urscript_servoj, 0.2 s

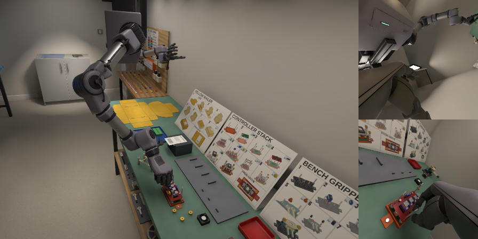R joints -56 48 92 -29 -39 121, 150 -613 58, 1 -12 -99, 55 -83 11, 0, tips 15 35 124, 21 56 124, 5 44 74, -11 40 66, -27 38 59. L joints -11 52 138 158 -37 -166, 359 105 497, 74 -64 18, 66 65 -39, 96, tips 15 12 123, 26 -105 124, 5 -106 125, -16 -106 122, -40 -102 103. Torso joints 620. Base. Camera 7 -1305 727, 24 87 -44, 97 -23 7
servoj([-0.9835, 0.8420, 1.6072, -0.5012, -0.6833, 2.1063]) # right
rq_move(255) # right
set_thumb([0.015, 0.035, 0.124]) # right
set_index([0.021, 0.056, 0.124]) # right
set_middle([0.005, 0.044, 0.074]) # right
set_ring([-0.011, 0.040, 0.066]) # right
set_little([-0.027, 0.038, 0.059]) # right
servoj([-0.1945, 0.9161, 2.4142, 2.7568, -0.6372, -2.9006]) # left
rq_move(0) # left
set_thumb([0.015, 0.012, 0.123]) # left
set_index([0.026, -0.105, 0.124]) # left
set_middle([0.005, -0.106, 0.125]) # left
set_ring([-0.016, -0.106, 0.122]) # left
set_little([-0.040, -0.102, 0.103]) # left
set_torso([0.620])
set_base([0.000, 0.000, 0.0000])

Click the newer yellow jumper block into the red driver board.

servoj([-0.9624, 0.8082, 1.5846, -0.4942, -0.6643, 2.0666]) # right
rq_move(251) # right
set_thumb([0.015, 0.036, 0.124]) # right
set_index([0.021, 0.060, 0.126]) # right
set_middle([0.005, 0.044, 0.075]) # right
set_ring([-0.012, 0.040, 0.066]) # right
servoj([-0.1951, 0.9432, 2.4114, 2.7976, -0.6327, -2.9308]) # left
set_torso([0.618])
set_base([0.000, 0.000, -0.0003])
